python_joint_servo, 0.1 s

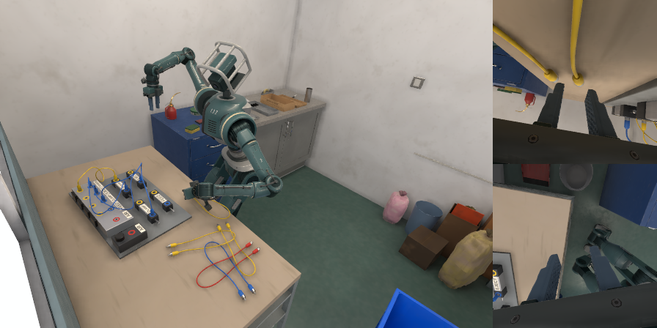R joints -12 137 29 115 -45 79 90, 363 -260 264, 2 1 -100, -78 -62 -2, 40. L joints -22 57 19 115 111 -79 107, 326 284 33, 11 -80 -58, 99 13 0, 29. Torso joints 370. Base. Camera 594 1260 817, -43 -74 -52, -89 45 8
right.servo_j([-0.204, 2.389, 0.499, 2.008, -0.777, 1.374, 1.567])
right.gripper.move(0.040)
left.servo_j([-0.379, 0.995, 0.331, 2.008, 1.941, -1.383, 1.874])
left.gripper.move(0.029)
torso.move(0.370)
base.move(0.000, 0.000, 0.000)

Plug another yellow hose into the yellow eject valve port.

left.servo_j([-0.402, 0.978, 0.342, 2.036, 1.913, -1.344, 1.912])
